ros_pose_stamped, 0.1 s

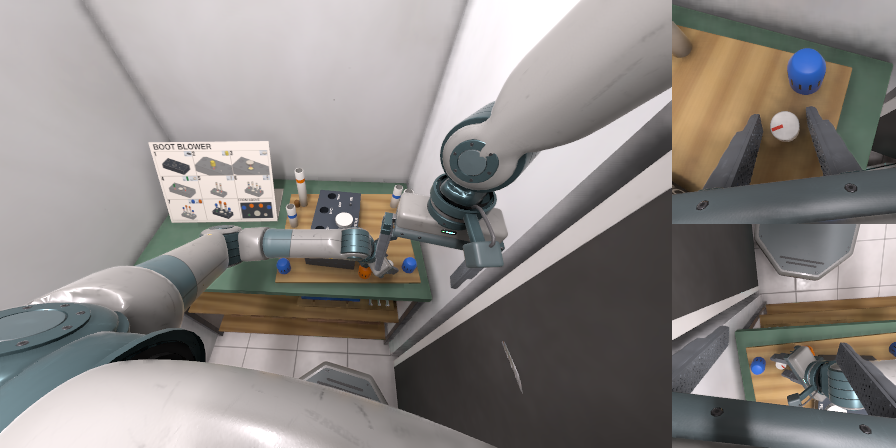R 353 -75 327, 0 0 -100, 0 100 0, 128. L 535 -58 31, 37 -44 -82, -76 -64 0, 53. Camera 128 20 707, 61 16 -78, 26 -97 0
right_pose: {position: {x: 0.3534, y: -0.0747, z: 0.3274}, orientation: {x: 0.000, y: -1.000, z: 0.000, w: 0.001}}
right_gripper: {position: 0.1280}
left_pose: {position: {x: 0.5352, y: -0.0579, z: 0.0308}, orientation: {x: 0.865, y: -0.402, z: 0.271, w: 0.126}}
left_gripper: {position: 0.0527}

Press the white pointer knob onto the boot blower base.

right_pose: {position: {x: 0.3534, y: -0.0749, z: 0.3274}, orientation: {x: 0.000, y: -1.000, z: 0.000, w: 0.001}}
left_pose: {position: {x: 0.5351, y: -0.0578, z: 0.0309}, orientation: {x: 0.865, y: -0.402, z: 0.271, w: 0.126}}
left_gripper: {position: 0.0207}
